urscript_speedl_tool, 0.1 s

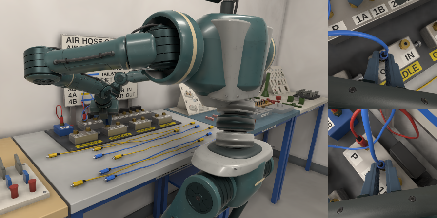R -305 339 1128, -54 83 -13, -25 -1 97, 13. L -231 339 1024, -3 80 59, 100 -1 6, 12. Base. Camera 408, 1 25 97, 100 -6 0

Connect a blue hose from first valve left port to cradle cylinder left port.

speedl(in_tool([0.000, 0.000, 0.000, 0.00, 0.00, 0.00]), a=5) # right
rq_move(203) # right
speedl(in_tool([0.000, 0.000, 0.000, 0.00, 0.00, 0.00]), a=5) # left
rq_move(203) # left
set_base([0.000, 0.000, 0.00])
